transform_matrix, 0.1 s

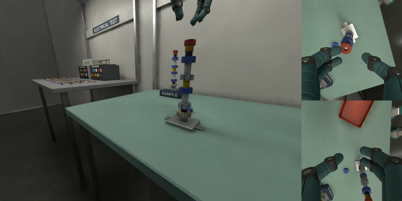R 481 -169 299, 0 0 -100, -91 41 0, 30, tips 0 -24 145, 12 23 147, -12 23 147. L 510 71 303, 0 -1 -100, -71 70 -1, 36, tips 0 27 146, 12 -26 147, -12 -26 147. Base. Head 23 15. Camera 181 37 168, 89 37 -26, 38 -92 0
right matrix: -0.406 -0.914 0.004 0.481 -0.914 0.406 -0.001 -0.169 -0.001 -0.004 -1.000 0.299; gripper: 0.030; thumb: 0.000 -0.024 0.145; index: 0.012 0.023 0.147; middle: -0.012 0.023 0.147
left matrix: -0.703 -0.711 0.004 0.510 -0.711 0.703 -0.014 0.071 0.007 -0.012 -1.000 0.303; gripper: 0.036; thumb: 0.000 0.027 0.146; index: 0.012 -0.026 0.147; middle: -0.012 -0.026 0.147
base: 0.000 0.000 0.000
head: 0.395 0.264

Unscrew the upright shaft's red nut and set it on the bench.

right matrix: -0.406 -0.914 0.005 0.481 -0.914 0.406 0.001 -0.170 -0.003 -0.004 -1.000 0.299; gripper: 0.031; index: 0.012 0.024 0.147; middle: -0.012 0.024 0.147
left matrix: -0.703 -0.711 0.004 0.509 -0.711 0.703 -0.011 0.070 0.005 -0.011 -1.000 0.304; thumb: 0.000 0.028 0.146; index: 0.012 -0.027 0.147; middle: -0.012 -0.027 0.147
base: 0.000 -0.001 -0.001
